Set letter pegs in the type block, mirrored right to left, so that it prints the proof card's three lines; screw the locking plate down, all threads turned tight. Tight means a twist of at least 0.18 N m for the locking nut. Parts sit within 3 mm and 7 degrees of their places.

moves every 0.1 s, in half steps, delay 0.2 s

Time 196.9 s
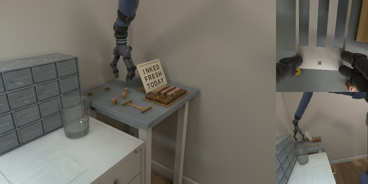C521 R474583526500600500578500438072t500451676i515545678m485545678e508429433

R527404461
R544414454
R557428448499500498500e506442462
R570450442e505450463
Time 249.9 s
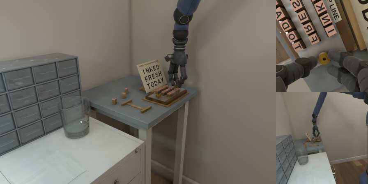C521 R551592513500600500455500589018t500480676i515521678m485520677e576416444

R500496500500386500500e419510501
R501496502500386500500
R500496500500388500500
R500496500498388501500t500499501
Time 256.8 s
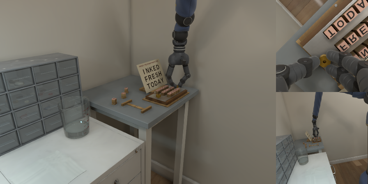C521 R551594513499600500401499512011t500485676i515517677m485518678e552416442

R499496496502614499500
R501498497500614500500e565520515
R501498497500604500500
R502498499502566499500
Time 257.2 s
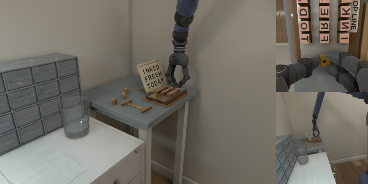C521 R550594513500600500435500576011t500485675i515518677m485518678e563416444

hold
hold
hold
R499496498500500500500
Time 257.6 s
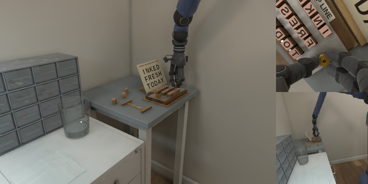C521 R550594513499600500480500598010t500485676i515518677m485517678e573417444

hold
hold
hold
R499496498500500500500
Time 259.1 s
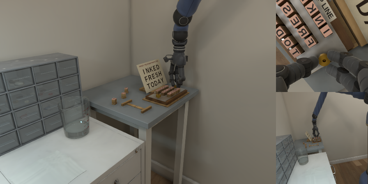C521 R550594513500600499474501596015t500482676i515520677m485519678e576418445

R499490498499390498500t500498501m500501500e417502497
R500494500499388498500t500498501i500500501e415508499
R501498502500388500500
R501498502498388501500t500499500
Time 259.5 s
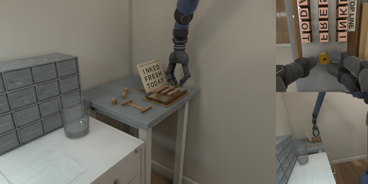C521 R551592513501600499416501554020t500479676i515521677m485521678e560414442

R501496502498388501500t500499500e425522499
R500496500500388500500
R500496500500388500500
R497498499500388500500
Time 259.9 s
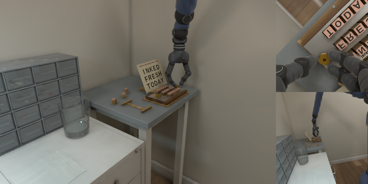C521 R551592514500600499401500484021t500478677i515521678m485521678e549415441

R498496501500388500500
R497498499498388501500
R497498499497388499500
R498498497500390500500
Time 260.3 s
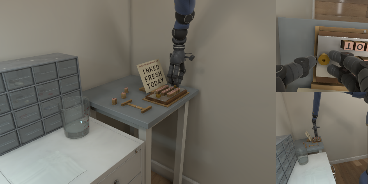C521 R551592514501600500446501416022t500477677i515521678m485521678e535418440

R498498497500392500500e447542499
R499496498500392500500
R498498497498392501500
R499498496498392501500
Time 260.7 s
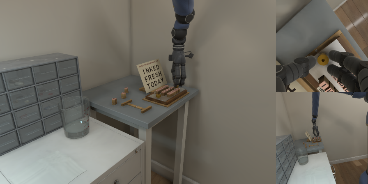C521 R550592514501600501525500403022t500477677i515521678m485521678e523424438

R501496497500394500500
R499496496500394500500
R499498496498396501500
R501498494497398499500
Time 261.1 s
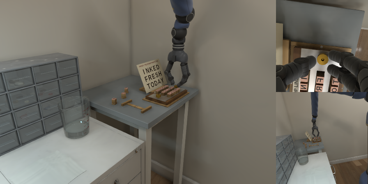C521 R550592514500600501587500450022t500477677i515521678m485521678e514429436

R502498496500398500500
R502496496500398500500
R502498496498398501500
R502498496497396499500
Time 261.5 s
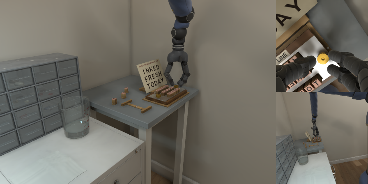C521 R550592513500600501594500534022t500477677i515521678m485521678e506436435

R503498498500396500500
R503496498500398500500
R505498497500398500500
R503498498497398499500
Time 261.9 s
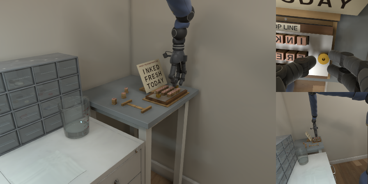C521 R550592513500600500553500585022t500477677i515521678m485521678e503441434

R503502498497404499500
R504506499500422500500
R504510499500446500500e498534508
R503508498500472500500e498534508
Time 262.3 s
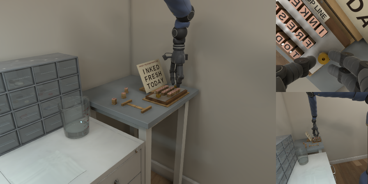C521 R550593513500600499474501597022t500477677i515521678m485521678e499447434

R501506497500490500500e500528507
hold
R502498499
hold
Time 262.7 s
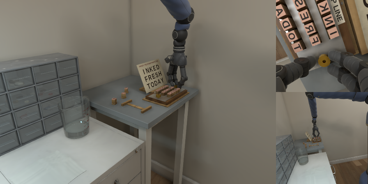C521 R551595513500600500456500590022t500477677i515521678m485521678e498450434

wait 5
Rt500505500i500495500m500495500
R503498501501502502500
R503498501501508502500t500505500i500494500m500495500
R503498498500518500500t500502499i500498499m500499499
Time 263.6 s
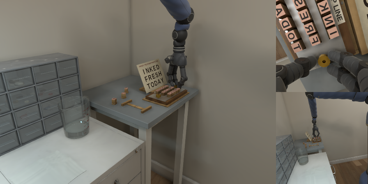C521 R551595513500600500457500590017t500480677i515520678m485519678e497451434

R501498497500542500500t500505497i500496498m500497498
R501498497500566500500t500509496i500493497m500495498
R502496499501582502500t500509496i500493497m500493498
R500496500501592502500t500509497i500492497m500493498
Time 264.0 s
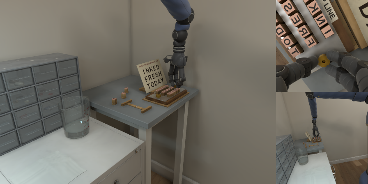C521 R550595513500600500478500598013t500482676i515517678m485517677e498450434

R500496500500598500500
R500494500502602499500
R500496500503604501500m500495498
R501496502503602501500
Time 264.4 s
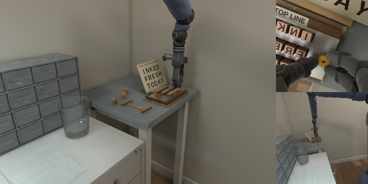C521 R550595513500600500554500584012t500482676i515517678m485515677e502444435

R501496502501602502500
R503496501500604500500
R504496502502604499500
R504496502502604499500
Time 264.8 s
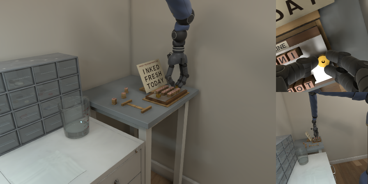C521 R549595513499600500597501524012t500482676i515516677m485515677e507439436

R504494502503604501500e525490510
R504496502503602501500
R506496501502602499500
R506496501500602500500t500511496i500495499
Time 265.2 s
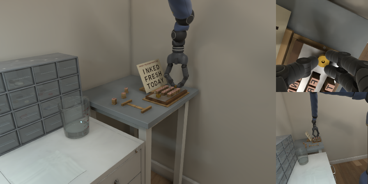C521 R549595514500600500591500458011t500482676i515515677m485515677e511435437

R506496501500606500500
R507496500502608499500
R507496500502608499500
R506498498500608500500
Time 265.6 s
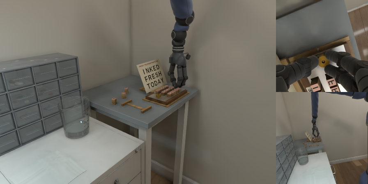C521 R550595514500600500536500407011t500483676i515516678m485516677e518430438

R506498498500606500500e543494515
R508498497502608499500t500508497i500495498m500492498
R505498497502608499500
R504498495503610501500
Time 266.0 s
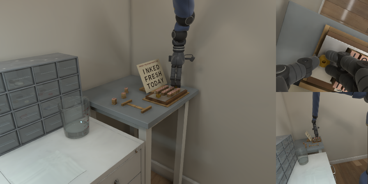C521 R550594514500600500449500414010t500485676i515516678m485518678e530423440

R504500495501612502500
R504500495500612500500m500490496e557500513
R502498496500612500500
R502500496502612499500
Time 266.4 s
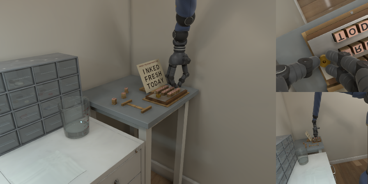C521 R551594514499600500402499480010t500485675i515516678m485518678e544418442

R502498496502612499500e562506514
R501498497500612500500
R501500497500612500500e562514514
R502500499502614499500
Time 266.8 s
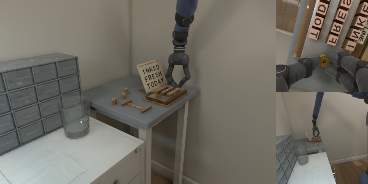C521 R551594513500600499413500550009t500485675i515516678m485517678e554416443

R502500499502606499500
R502500499502568499500
Rt500502499i500496498m500496499
Rt500499500i500497499m500498500
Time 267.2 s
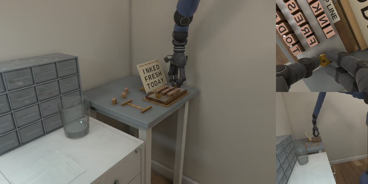C521 R550594513499600500474500597008t500485675i515516678m485515677e570417444

hold
R501496497500500500500
Rt500502499i500498499
R501498497m500498499
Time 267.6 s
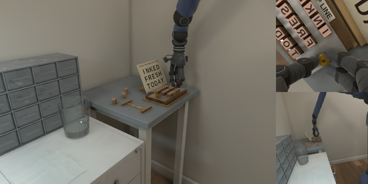C521 R550594513499600500479500598011t500483676i515516677m485516678e572417444

hold
R499496498500500500500
Rt500501500
hold
Ri500498500
hold
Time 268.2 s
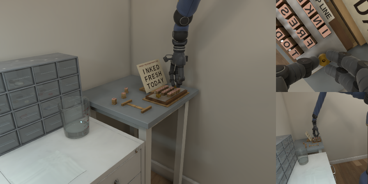C521 R550594513499600499479500598010t500484675i515516677m485516677e572417444

R501500497i500499500m500499500
R504502499502498499500t500499500i500500499m500501500e504520509
R504502499502496499500t500498500i500502500m500502500e512522511
Rt500497500i500504500m500504500e514522510
R503496498499488498500m500503500
R503490498499474498500
